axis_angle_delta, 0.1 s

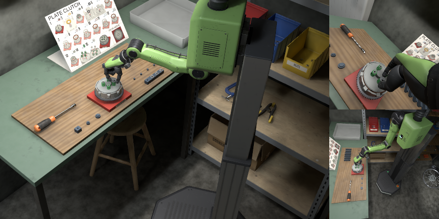R 496 -196 973, 0 0 -100, 99 -12 0, 10, tips 16 29 125, 15 65 125, 6 45 77, -10 40 68. Base. Camera -66 1321 2317, 15 -71 -69, -97 -24 4

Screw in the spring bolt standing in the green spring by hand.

position: 0.0 0.0 0.0; gripper: 1.0; thumb: -1.1 0.1 0.0; index: 0.9 -0.1 0.0; middle: 0.0 0.0 -0.1; ring: 0.0 0.0 -0.1
